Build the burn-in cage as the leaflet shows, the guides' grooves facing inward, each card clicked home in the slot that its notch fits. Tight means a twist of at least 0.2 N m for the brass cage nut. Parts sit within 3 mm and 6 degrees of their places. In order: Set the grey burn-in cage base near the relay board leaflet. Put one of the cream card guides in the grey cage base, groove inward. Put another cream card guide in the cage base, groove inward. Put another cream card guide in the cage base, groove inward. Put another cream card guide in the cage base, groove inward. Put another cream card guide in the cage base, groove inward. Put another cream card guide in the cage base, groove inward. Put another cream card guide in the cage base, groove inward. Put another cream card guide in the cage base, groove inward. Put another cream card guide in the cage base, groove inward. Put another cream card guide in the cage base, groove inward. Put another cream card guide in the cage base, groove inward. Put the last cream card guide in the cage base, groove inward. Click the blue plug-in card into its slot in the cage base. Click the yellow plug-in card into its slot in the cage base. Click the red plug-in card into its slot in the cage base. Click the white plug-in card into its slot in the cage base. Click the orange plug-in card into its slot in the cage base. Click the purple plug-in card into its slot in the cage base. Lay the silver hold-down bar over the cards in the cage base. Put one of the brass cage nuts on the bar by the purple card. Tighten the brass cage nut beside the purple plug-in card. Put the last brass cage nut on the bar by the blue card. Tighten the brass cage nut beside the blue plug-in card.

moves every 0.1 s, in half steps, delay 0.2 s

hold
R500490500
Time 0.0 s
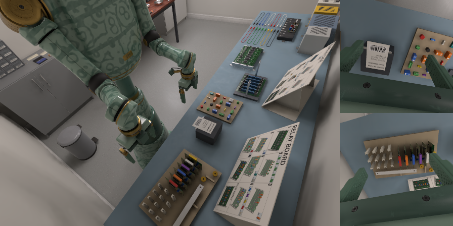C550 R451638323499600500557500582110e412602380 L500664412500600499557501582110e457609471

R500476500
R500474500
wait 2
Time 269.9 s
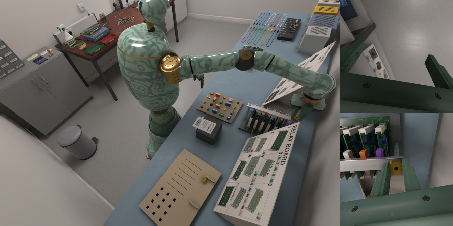C550 R623682373500600500586500449022e561615408 L522750529500600500458501591110e449699526

R500498500500610500500
R500498500498610500500
R500498500498608500500
R500498500500610498500
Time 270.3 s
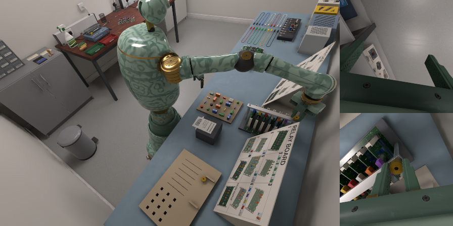C550 R623682373499600500524500403022e562618409 L522750529500600500458501591110e449699526

R500498500500610498500
R500498500498608500500
R502498500498608500500
R502498500498608499500
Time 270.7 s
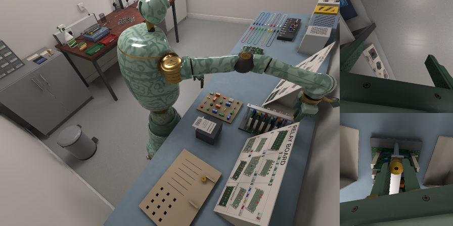C550 R623683372499600500447500415022e562621410 L522750529500600500458501591110e449699526

R502498500498608499500
R502498500498610499500e502504501
R502498500498608499500
R502498500500608498500
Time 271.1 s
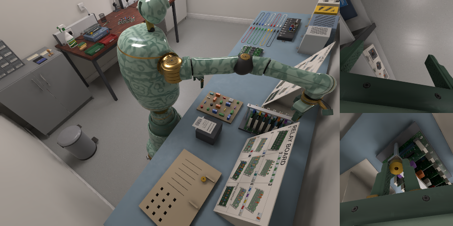C550 R623683372500600500405500470022e562623411 L522750529500600500458501591110e449699526

R502498500500608498500
R502498500500610498500
R501498498500610498500
R501498498500608498500
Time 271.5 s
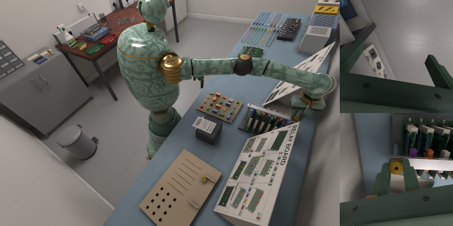C550 R623683372500600500418500557022e562625411 L522750529500600500458501591110e449699526

R501498498498608499500
R502498500498610499500
R502498500500610498500
R501498498500608498500
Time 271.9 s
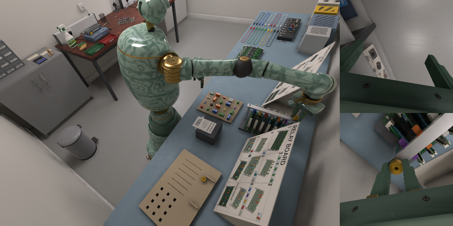C550 R623683372499600499484500599022e562627411 L522750529500600500458501591110e449699526

R501498498498608499500
R501498498498610499500
R502498500498602499500
R501498498498564499500
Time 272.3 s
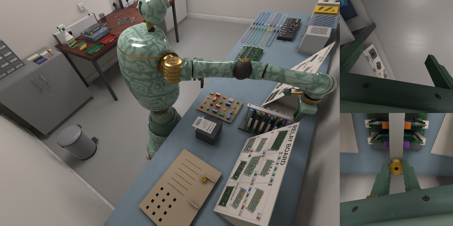C550 R623683372499600500551501586022e561629410 L522750529500600500458501591110e449699526

R501498498498524499500
hold
hold
R500500500500500500500
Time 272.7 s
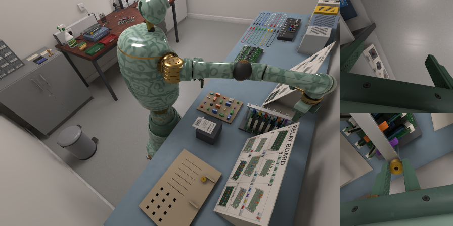C550 R623683372499600500581501559022e561630410 L522750529500600500458501591110e449699526

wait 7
R500500500500498500510
R502498500500484500500
R501498498500464500500
R500498498500434500500
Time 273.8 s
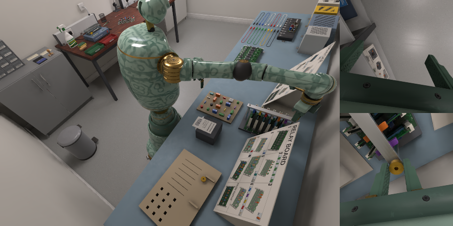C550 R623683373499600500579501561032e561630410 L522750529500600500458501591110e449699526

R498498499500408500500
R498498500500394500500
R500500500500392500500
R500500500500392500500
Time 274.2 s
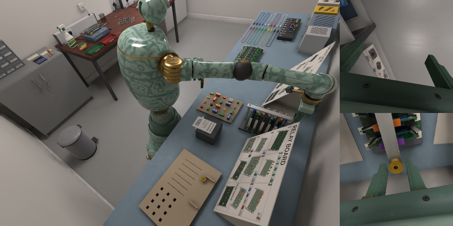C550 R623683372499600500527500596032e562629410 L522750529500600500458501591110e449699526

R498498500500392500500
R498498500500392500500
R498498500498392500500
R500500498500392500500
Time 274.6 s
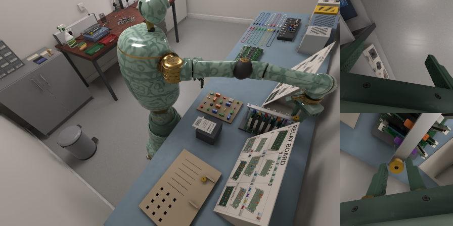C550 R623683372500600500459500591032e562627411 L522750529500600500458501591110e449699526

R500500500500392500500
R498498500500392500500
R498498500500392500500
R498498500500392500500
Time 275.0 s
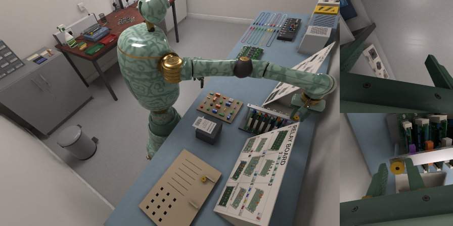C550 R623683372500600500406500534032e562626411 L522750529500600500458501591110e449699526

R500498498500392500500e500482498
R500498500500392500500
R498498500500392500500
R498500500500392500500
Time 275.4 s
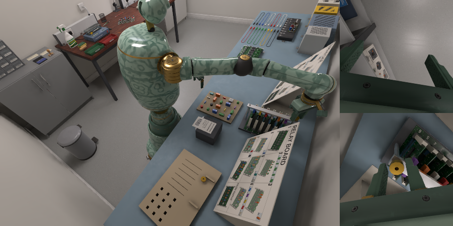C550 R623683372500600500415500447032e562623411 L522750529500600500458501591110e449699526

R500500500500392500500
R500498500500392500500
R498498499500392500500
R498498499500392500500
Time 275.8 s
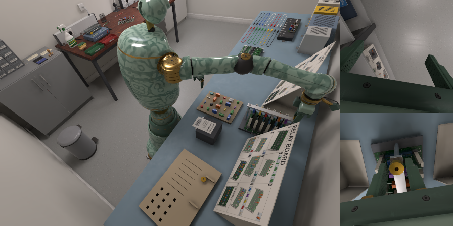C550 R623683372500600500479500402032e562621410 L522750529500600500458501591110e449699526

R498498500500392500500
R498500500500392500500
R500500500500392500500
R500498500500392502500
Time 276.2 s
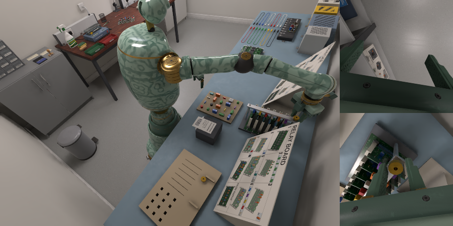C550 R623683372500600500546500411032e562618410 L522750529500600500458501591110e449699526

R498498500500400502500
R498498500500436500500
hold
hold
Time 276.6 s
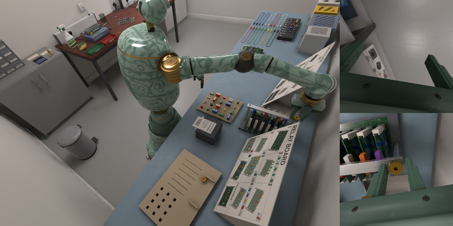C550 R623683372499600500594501466032e561617409 L522750529500600500458501591110e449699526

R500500500500500500500
hold
R498500499500508500468
R498498499500546500500
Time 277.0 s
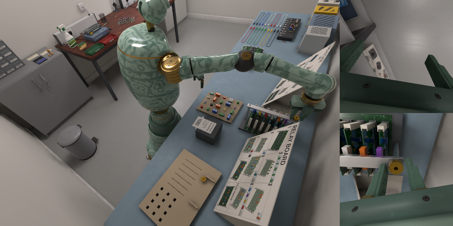C550 R623683372499600499596500471032e561617409 L522750529500600500458501591110e449699526

R500498498500586500500
R500498500500608498500
R500498500498612499500
R500498500498612500500
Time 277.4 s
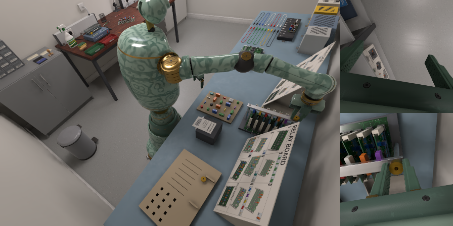C550 R623683372499600500575501434023e562618409 L522750529500600500458501591110e449699526

R500498498500612500500
R500498498500612498500
R500498498498612499500e503504503
R500498500498610500500
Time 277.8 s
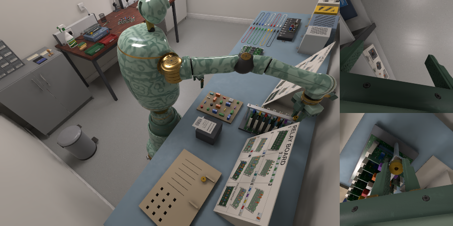C550 R623683372500600500492500400022e562621410 L522750529500600500458501591110e449699526

R500498500500610500500
R500498500500612498500
R500498500498612499500
R502498500498612500500
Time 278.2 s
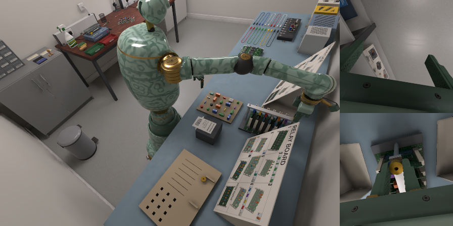C550 R623683372500600500421500438022e562623411 L522750529500600500458501591110e449699526

R502498500500610500500
R501498498500610498500
R502498500500612498500
R502498500500612498500
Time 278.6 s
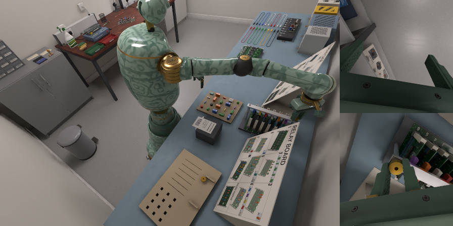C550 R623683372500600500400500505022e562626411 L522750529500600500458501591110e449699526

R502498500500610498500
R502498500500610498500
R502498500498612499500
R502498500500612498500
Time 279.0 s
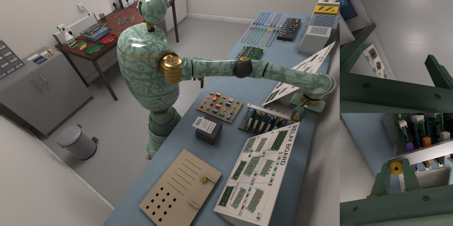C550 R623683372500600500444500583022e562628411 L522750529500600500458501591110e449699526

R502498500500610498500
R502498500500612500500
R502498500500612498500
R502498500498610499500
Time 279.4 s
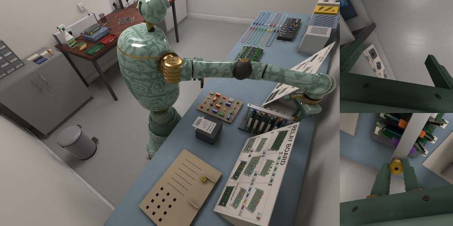C550 R623683372499600500512500599022e561630410 L522750529500600500458501591110e449699526

R502498500500604500500
R502498500500566500500
hold
hold
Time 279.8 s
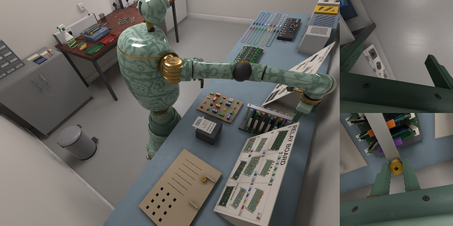C550 R623683372499600500579501561022e561631409 L522750529500600500458501591110e449699526

hold
R500500500500500500500
hold
hold
hold
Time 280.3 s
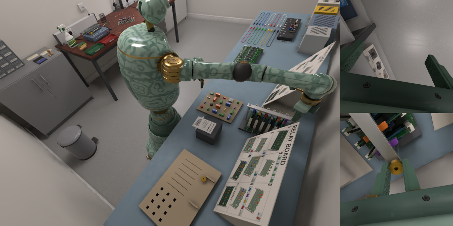C550 R623683372499600500581501559022e561631410 L522750529500600500458501591110e449699526

R500500500500500500500
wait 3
R502498500498452500510
R502498500498406500500
R502498500500388500500
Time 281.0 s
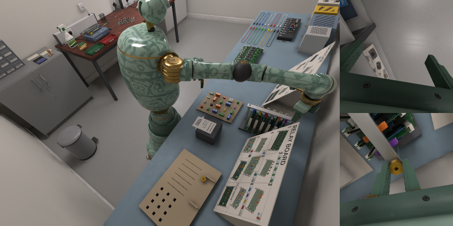C550 R623683372499600499566501576032e561631410 L522750529500600500458501591110e449699526

R500500498500388500500
R498498499500388500500
R498498500500388500500
R498498500500390500500
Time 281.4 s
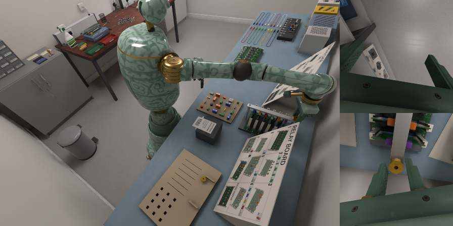C550 R623683372500600499489501599032e561630410 L522750529500600500458501591110e449699526

R498500500500390502500
R500498500500388500500
R500498500500388500500
R498498500498390500500
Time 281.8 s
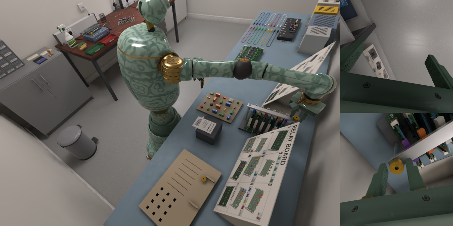C550 R623683372500600500419500559032e562628411 L522750529500600500458501591110e449699526

R498500500498390500500
R500500500500388500500
R500498500500388502500
R498498499500390500500
